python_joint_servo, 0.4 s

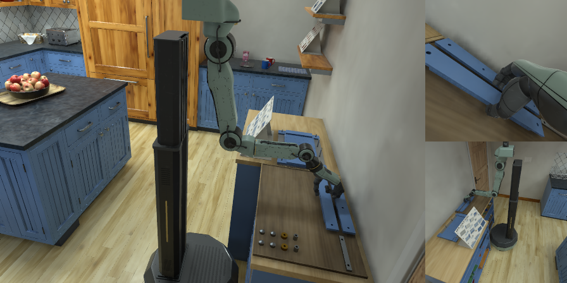R joints 3 6 86 -2 -50 3, 643 -13 46, 8 -1 -100, 99 -8 8, 57, tips 19 18 149, 31 94 150, 8 94 150, -13 48 80. Torso joints 835. Base. Camera 179 -1194 912, -8 87 -48, 99 12 6
arm.servo_j([0.047, 0.101, 1.509, -0.037, -0.880, 0.049])
arm.gripper.move(0.057)
arm.move_thumb(0.019, 0.018, 0.149)
arm.move_index(0.031, 0.094, 0.150)
arm.move_middle(0.008, 0.094, 0.150)
arm.move_ring(-0.013, 0.048, 0.080)
torso.move(0.835)
base.move(0.000, 0.000, 0.000)

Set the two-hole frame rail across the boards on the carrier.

arm.servo_j([0.046, 0.097, 1.486, -0.039, -0.851, 0.052])
arm.move_thumb(0.020, 0.018, 0.149)
